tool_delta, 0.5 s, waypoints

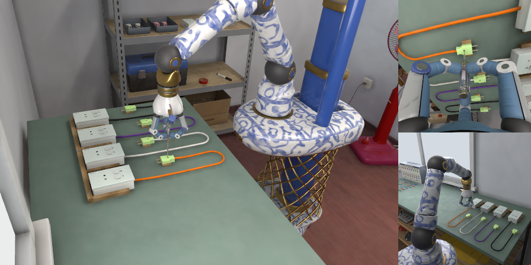R -68 588 884, -1 100 1, -95 -1 33, 9, tips 0 -14 132, 11 4 132, -9 7 131. Base. Camera 686, 3 54 84, 100 -5 0

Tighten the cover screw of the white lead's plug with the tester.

R499500504500500500491t501516488i479489480m514484484 B500499500
